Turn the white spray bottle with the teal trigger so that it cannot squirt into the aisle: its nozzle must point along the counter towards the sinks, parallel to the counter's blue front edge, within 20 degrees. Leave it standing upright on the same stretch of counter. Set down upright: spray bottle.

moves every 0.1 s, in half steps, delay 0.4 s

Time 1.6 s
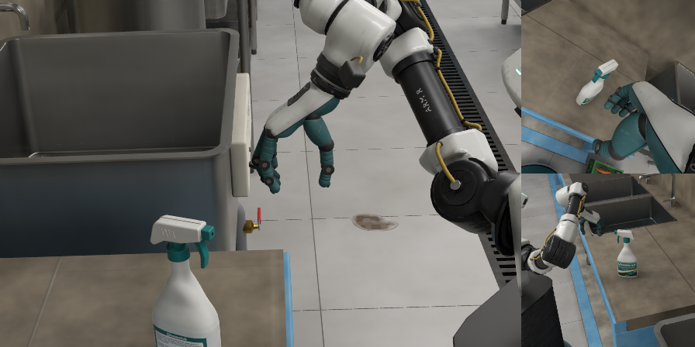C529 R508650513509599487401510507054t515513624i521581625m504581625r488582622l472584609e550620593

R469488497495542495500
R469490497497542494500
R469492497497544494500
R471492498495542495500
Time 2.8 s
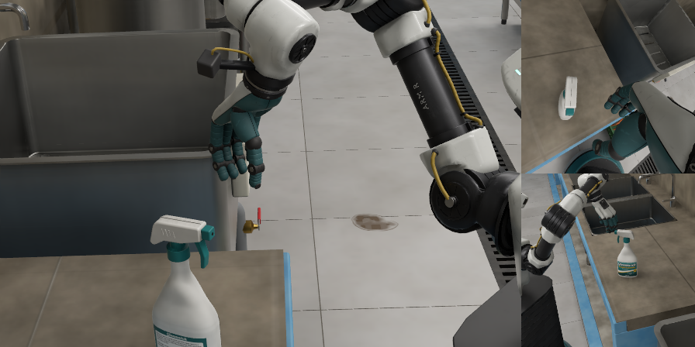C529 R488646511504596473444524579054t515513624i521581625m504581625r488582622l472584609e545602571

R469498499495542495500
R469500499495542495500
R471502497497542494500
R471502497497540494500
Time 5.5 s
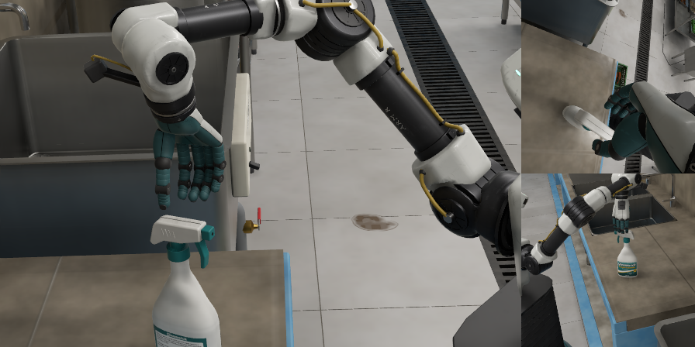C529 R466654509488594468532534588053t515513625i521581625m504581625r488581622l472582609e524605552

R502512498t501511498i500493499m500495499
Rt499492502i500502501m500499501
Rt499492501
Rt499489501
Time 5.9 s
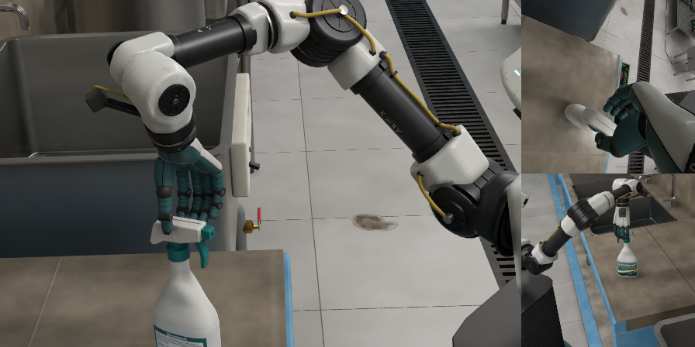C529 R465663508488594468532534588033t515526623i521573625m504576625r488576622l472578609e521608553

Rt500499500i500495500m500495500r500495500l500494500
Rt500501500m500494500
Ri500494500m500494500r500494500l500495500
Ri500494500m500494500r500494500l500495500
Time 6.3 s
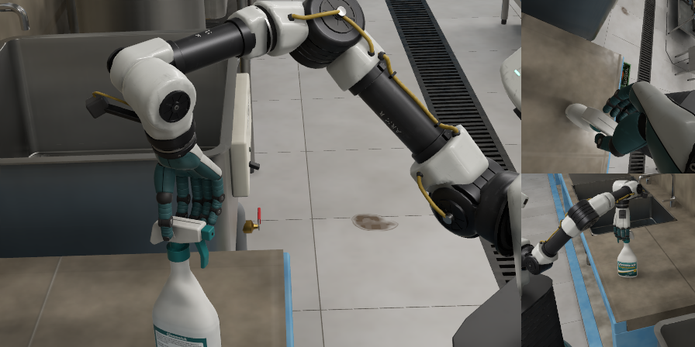C529 R465664508488594468532534588040t514519625i521574626m504574626r488574622l473576609e521608553

Ri500494500m500494500r500494500l500495500
Ri500494500m500494500r500494500l500495500
Ri500500499m500494500r500494500l500496500
Rm500494500r500494500l500496500
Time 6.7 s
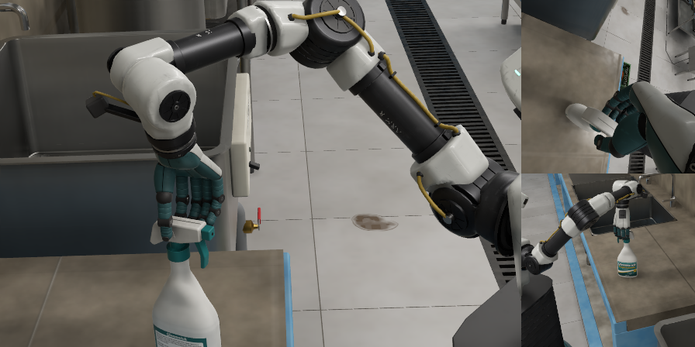C529 R465664508488594468532534588033t515520625i521567626m504568626r488568622l473570609e521608553

Ri500502500m500497500r500494500l500496500
Rt501514498i500492499m500497498l500494500
Rt503530492i499484496m500494496
Rt504541484i499478492m500489494r501494497
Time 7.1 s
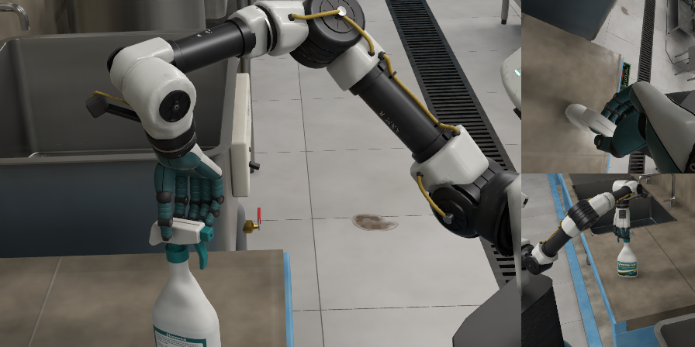C529 R465664508488594468532534588027t515520625i521563625m504561626r488561622l473564609e521608553

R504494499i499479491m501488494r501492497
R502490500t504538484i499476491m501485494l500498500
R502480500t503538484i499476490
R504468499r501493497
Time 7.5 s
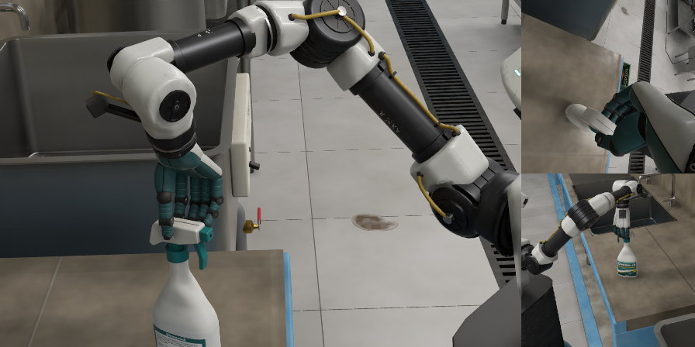C529 R465664508488594468532534588021t515525624i521562625m504560626r487557622l472558609e521608553

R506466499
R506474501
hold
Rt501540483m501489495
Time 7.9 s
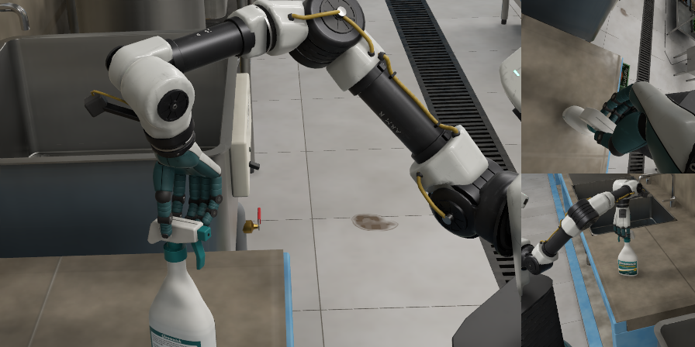C529 R465663508488594469532533589019t517525624i525560626m504559626r488556622l472556609e521608552

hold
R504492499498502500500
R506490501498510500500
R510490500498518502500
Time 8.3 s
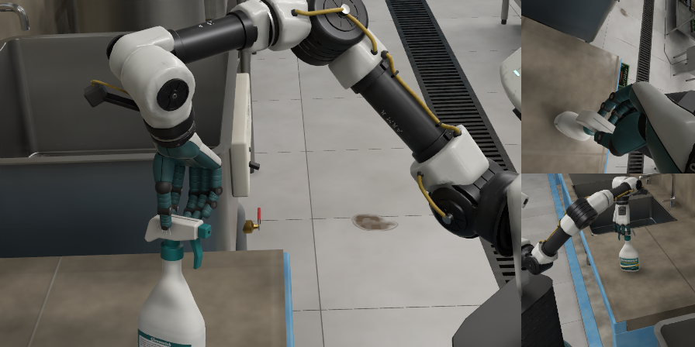C529 R465660508488594468532534588018t517524625i527558625m504557625r488555622l472555609e522607552

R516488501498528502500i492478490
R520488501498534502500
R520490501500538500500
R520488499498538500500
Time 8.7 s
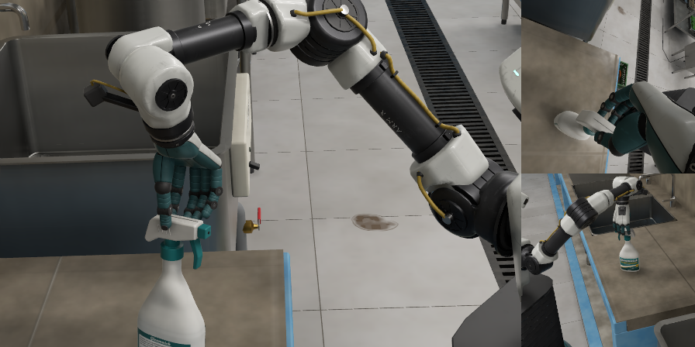C529 R465660508487594469536533587018t517524625i527558625m504557625r488556622l472555609e522607552

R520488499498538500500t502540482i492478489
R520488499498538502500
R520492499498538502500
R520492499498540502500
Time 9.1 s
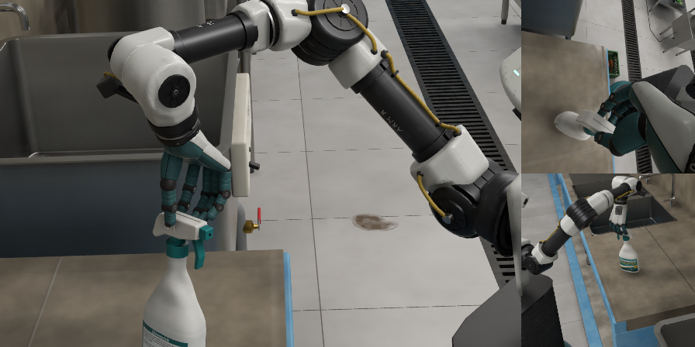C529 R468659508480594473555533577018t516524625i527558625m504557625r488556622l472555609e522607552

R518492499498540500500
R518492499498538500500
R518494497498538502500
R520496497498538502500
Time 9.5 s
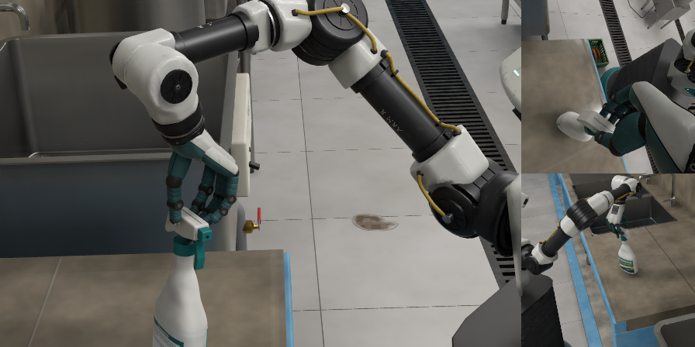C529 R471659508473594479573534559018t517525624i524559625m504557625r488555621l472555609e522607554

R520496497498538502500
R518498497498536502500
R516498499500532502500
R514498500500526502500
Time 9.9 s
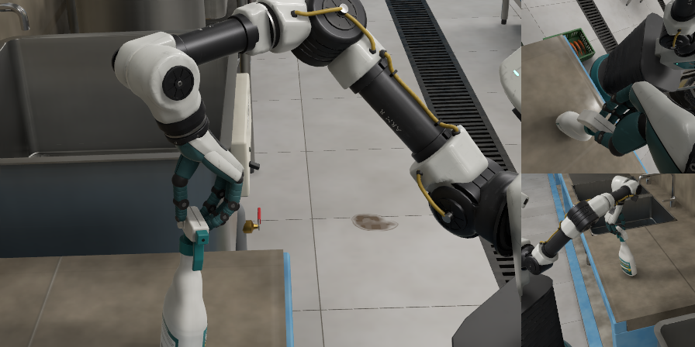C529 R473659508469594487586534537018t517525624i524559625m504557625r488555621l472555609e522608556

R510500498498516502500
R504502499
R486502500t501539483i496476488
R468498501
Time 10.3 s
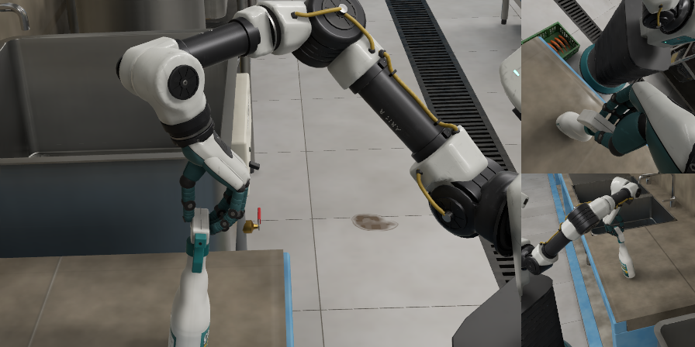C529 R476660508467594495593534516018t517525624i524559625m504557625r488555621l472555609e522610558

R458494501
R458496501i499478490
R474496500
R490496502
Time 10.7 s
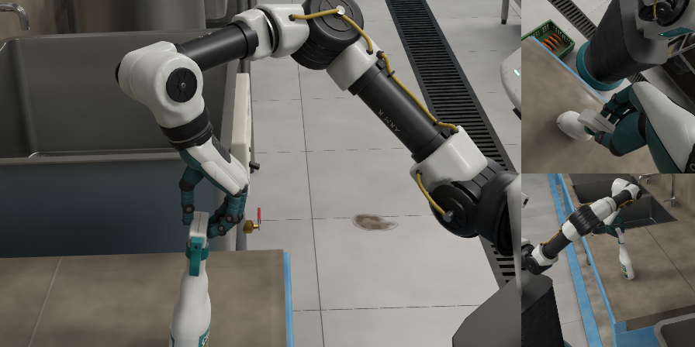C529 R474662508466594495593534511018t516525624i522559625m504557625r488554621l472555609e521611559

hold
Rt501540482m501490495r500497499
hold
R492500499500500502500t499522494i500489496m501495498r500498499
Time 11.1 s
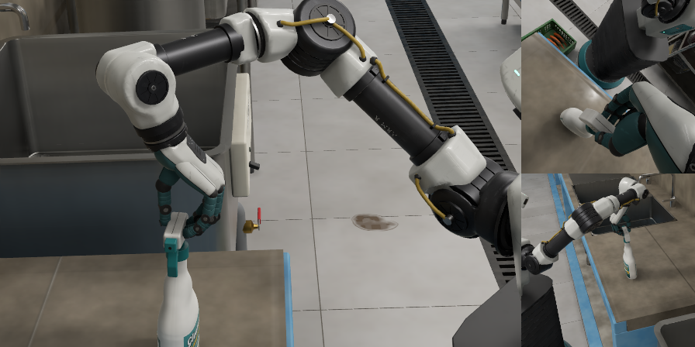C529 R467662508467594496594533511019t516524624i520559625m504557625r488553621l472555609e518611554

R475502498t501500500i500499500m500500501r501500500
R469502499t500498500i500502500m500502500r500502500l500503500
Rt500497499i500505500m500505500r500505500l500505500
Rt499494499i500513500m500513500r500514500l499516500
Rt499493499i500517500m500513499r500519501l499514501
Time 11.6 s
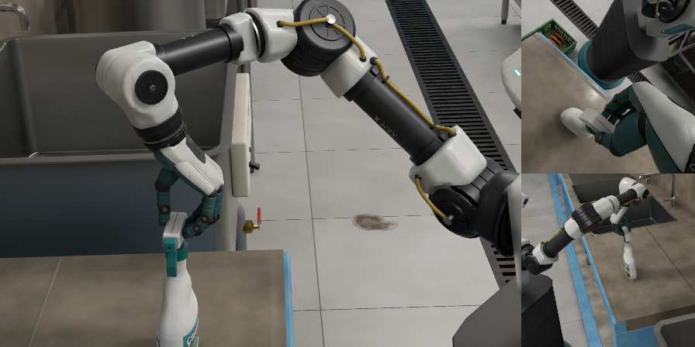C529 R467662508467594496594533511019t516524625i521559625m504557625r488553621l472555609e517612553

Rt499498500i500512500m500513500l500511500
Rt500502500i500503500m500506500r499508501l501508500
Rt500504501
Rt500503500r500501500
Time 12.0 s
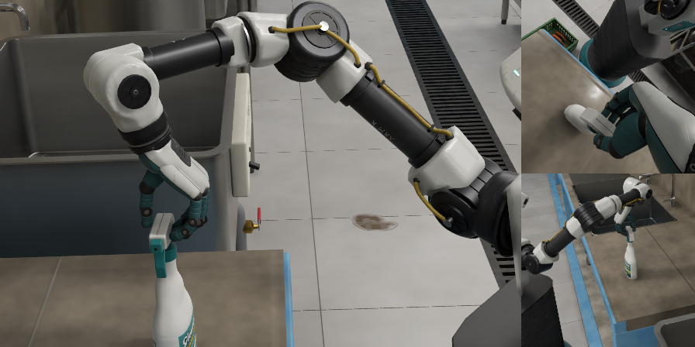C529 R462663508467594496594533511030t516519624i521565625m504563625r488559621l472562609e516612551

R504488499t500499500i500502500m500503500r500504500l500504500
R506476501
R510456500t500495500i500505500m500506500r500506500l500505500
R514438502
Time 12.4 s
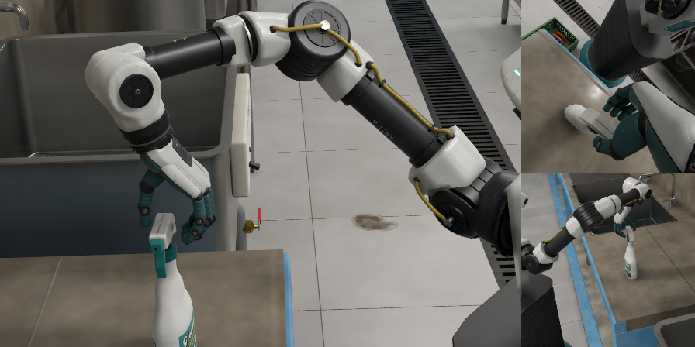C529 R462663508466594496593534511042t515517624i521575625m504574625r487574622l472576609e516612551

R518426501t500494500i500506500m500506500r500506500l500505500
R523426502r500504500
R527440502t500495500i500505500m500505500r500505500l500505500
R531458501l501503500
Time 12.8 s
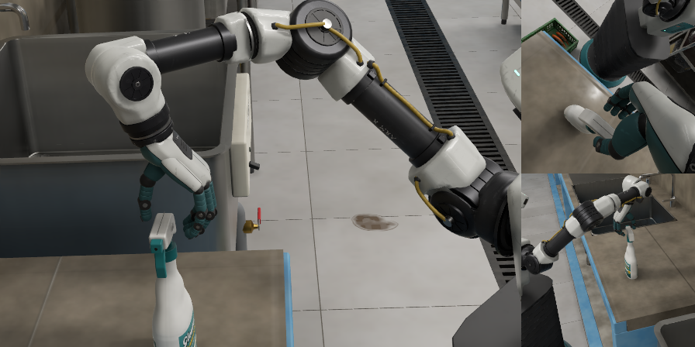C529 R463659508467594496593534511047t515516624i521577625m504578625r487578622l472580610e517611550

R531476501t500495500i500505500m500504500r500505500l501504499
R526488500r500503500
R518492501
hold
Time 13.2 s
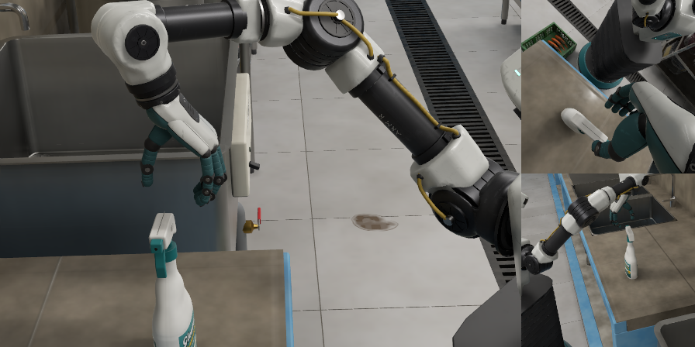C529 R467646508466594496593534511059t515510624i521584625m504584625r487584622l472587610e520607548

R506496499
hold
R504496499
hold
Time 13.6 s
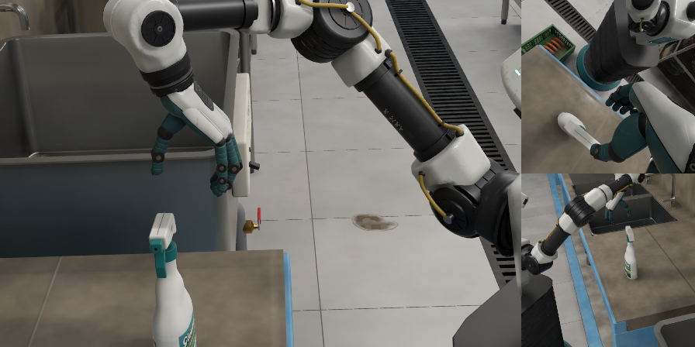C529 R471643508466594496593534511067t515506624i521588625m504588625r487589622l473590609e523605550

hold
hold
hold
hold
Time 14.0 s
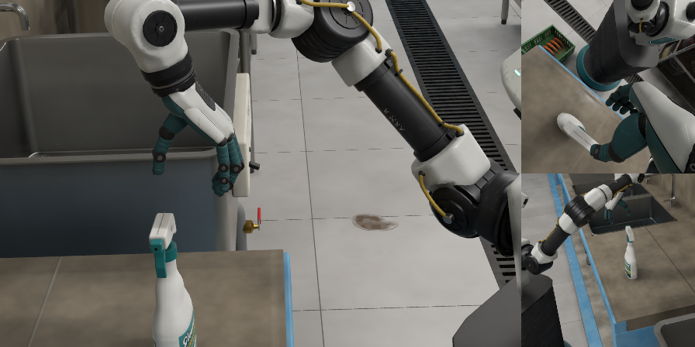C529 R471643508466594496593534511068t515505624i521588625m504588625r487589622l473590609e523605550

hold
hold
hold
hold
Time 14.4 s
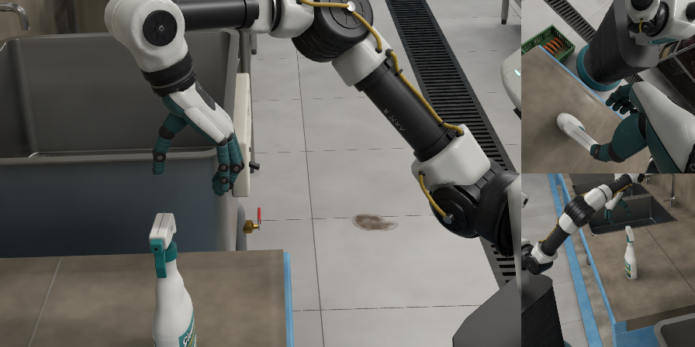C529 R471643508466594496593534511068t515505624i521588625m504588625r487589622l473590609e523605550

done
